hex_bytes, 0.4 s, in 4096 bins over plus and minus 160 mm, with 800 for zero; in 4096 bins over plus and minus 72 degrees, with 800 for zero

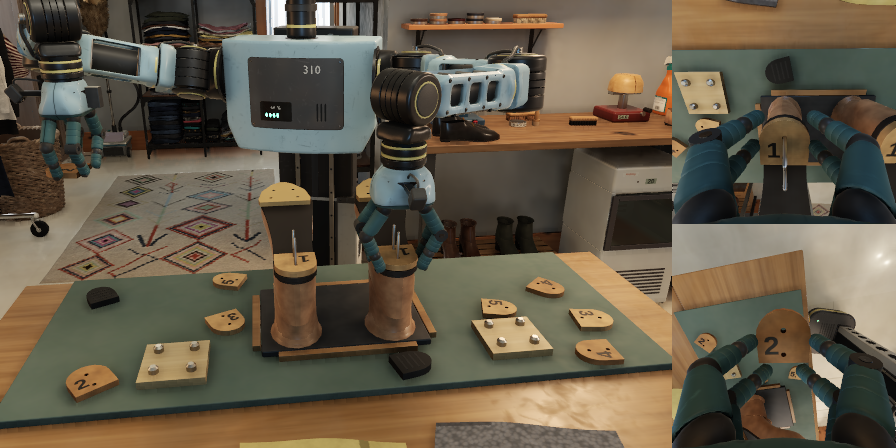R -411 258 899, 0 100 0, 3 0 100, 51, tips 19 -34 131, 19 33 131, -19 21 129, -19 -21 129. L 88 345 738, 0 100 0, -99 0 -11, 43, tips 19 31 130, 19 -28 130, -19 -35 131, -19 36 131. Base. Camera 1383, 0 37 93, 100 0 0

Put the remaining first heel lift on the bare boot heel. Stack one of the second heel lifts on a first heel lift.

800800800800800800AB280080080080080080080080080080080080074C76D6168008008006A880084A8068007A080780078380680086B801800800800
